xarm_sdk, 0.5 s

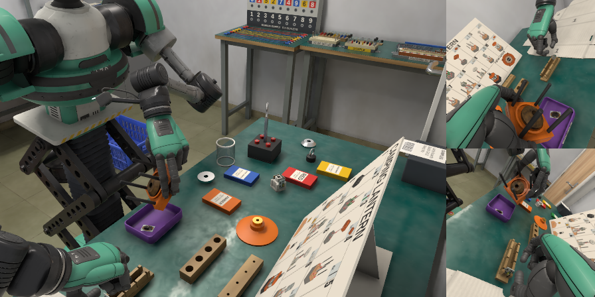R 492 -354 57, 2 9 -100, 12 99 9, 6, tips 18 32 106, 18 63 107, 6 43 74, -10 40 66, -21 39 60. L 417 -119 113, -3 -4 -100, -86 52 0, 71, tips 15 -5 125, 23 -91 127, 6 -91 125, -10 -43 56, -22 -42 51. Base. Camera 862 -563 561, -47 72 -52, 84 54 -1
right.set_servo_cartesian([491.5, -353.6, 57.0, 174.7, 0.4, 172.9])
right.set_gripper_position(57)
right.move_thumb(17.7, 31.6, 106.1)
right.move_index(18.1, 62.6, 107.3)
right.move_middle(6.3, 43.4, 74.4)
right.move_ring(-9.9, 40.1, 66.5)
right.move_little(-20.9, 38.9, 59.9)
left.set_servo_cartesian([416.7, -119.1, 113.4, 179.7, -2.6, -121.1])
left.set_gripper_position(624)
left.move_thumb(14.8, -5.2, 125.0)
left.move_index(22.9, -90.6, 126.8)
left.move_middle(5.5, -90.7, 124.7)
left.move_ring(-9.9, -43.2, 55.7)
left.move_little(-21.9, -42.1, 50.9)
base.move(0.0, 0.0, 0.0)

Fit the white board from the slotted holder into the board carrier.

right.set_servo_cartesian([489.8, -349.2, 37.2, 175.1, 0.1, 173.4])
right.set_gripper_position(55)
right.move_thumb(17.7, 30.8, 106.3)
right.move_index(17.8, 62.7, 107.0)
right.move_middle(6.3, 43.5, 74.6)
right.move_ring(-10.8, 40.3, 66.2)
right.move_little(-20.4, 38.9, 59.9)
left.set_servo_cartesian([416.1, -118.9, 101.2, 180.2, 7.2, -120.8])
left.set_gripper_position(494)
left.move_thumb(16.1, -30.0, 123.0)
left.move_index(22.4, -78.4, 127.3)
left.move_middle(5.9, -78.4, 123.0)
left.move_ring(-10.1, -42.6, 56.0)
left.move_little(-21.3, -41.3, 51.6)
base.move(0.0, -0.1, 0.0)
